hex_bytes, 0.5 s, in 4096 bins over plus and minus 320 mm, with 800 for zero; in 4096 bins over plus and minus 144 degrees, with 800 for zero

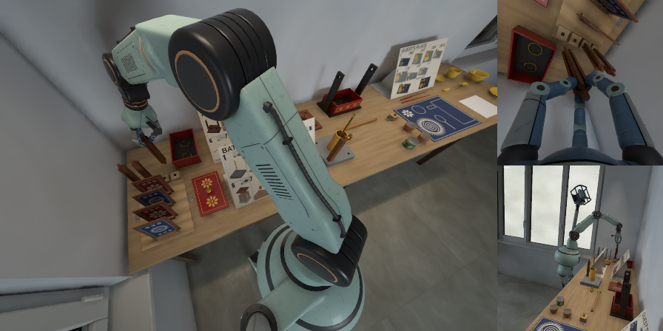R -369 461 410, -30 95 -4, -89 -29 -34, 19, tips 0 -15 146, 17 9 151, -16 9 151. Base. Head -32 57. Camera 1550, 0 84 54, 100 0 0

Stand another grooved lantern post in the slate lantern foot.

76F53660884975E881F8A800800800800800800800800800800800800800800
